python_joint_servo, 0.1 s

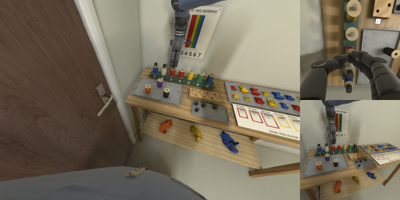R joints 121 6 -124 79 -68 39 -18, 849 44 139, -7 -1 -100, -100 2 7, 8, tips 0 -16 175, 15 12 177, -15 19 177. Torso joints 589. Base. Camera 133 19 541, 63 18 -76, 28 -96 0
arm.servo_j([2.109, 0.097, -2.163, 1.383, -1.186, 0.675, -0.316])
arm.gripper.move(0.008)
arm.move_thumb(0.000, -0.016, 0.175)
arm.move_index(0.015, 0.012, 0.177)
arm.move_middle(-0.015, 0.019, 0.177)
torso.move(0.589)
base.move(0.000, 0.000, 0.000)

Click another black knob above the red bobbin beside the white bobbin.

arm.servo_j([2.098, 0.098, -2.163, 1.386, -1.180, 0.663, -0.311])
arm.gripper.move(0.000)
arm.move_thumb(0.000, 0.008, 0.164)
arm.move_index(0.015, -0.003, 0.170)
arm.move_middle(-0.015, -0.005, 0.167)
base.move(0.000, 0.000, -0.001)
